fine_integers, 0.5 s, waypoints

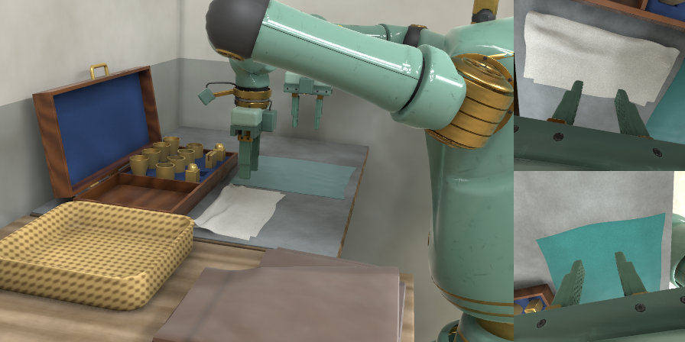R 522 -247 104, -1 0 -100, -98 -22 1, 42. L 490 114 86, 0 -1 -100, 21 -98 1, 44. Base. Camera 13 1074 411, 41 -86 -29, -89 -45 5
52220,-24734,10393,24475,-19647,-127,4185,49018,11420,8566,31097,3341,43,4381,0,0,0

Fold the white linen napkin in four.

52227,-24718,10380,24476,-19642,-131,4185,50402,11648,2059,31115,3340,-2,4681,-2,-9,-3
